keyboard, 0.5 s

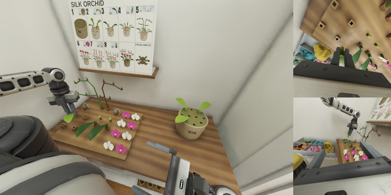R -9 340 117, -93 -2 37, 34 -42 84, 110. L -402 379 374, 1 99 -12, 96 2 26, 14. Base. Head 35 36. Camera 520, 0 59 81, 100 0 0

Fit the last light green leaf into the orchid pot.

L> d115 r27 s6 k1 x14
